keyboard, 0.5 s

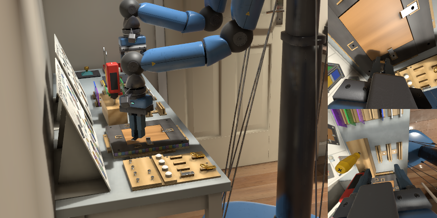R -131 400 1642, 1 100 0, 96 -1 26, 64. L -106 527 1309, 0 100 0, 89 0 -45, 13. Base. Camera 585, -2 33 95, 100 5 0

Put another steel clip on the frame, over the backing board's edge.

L> a40 f6 w59 e44 x13
